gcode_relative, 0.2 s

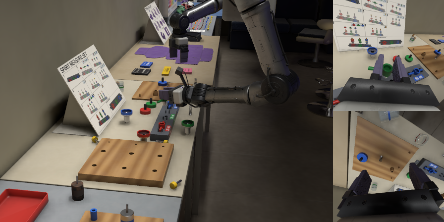R 296 -379 187, 0 0 -100, -58 81 0, 94. L 300 36 141, 90 -41 -15, -41 -91 2, 25. Base. Camera 57 1659 701, 13 -92 -36, -99 -15 2

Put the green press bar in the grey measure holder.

T2 G91 G1 X-4.9 Y-18.2 Z-4.5 A-1.6 B-4.5 C13.6 S0.3
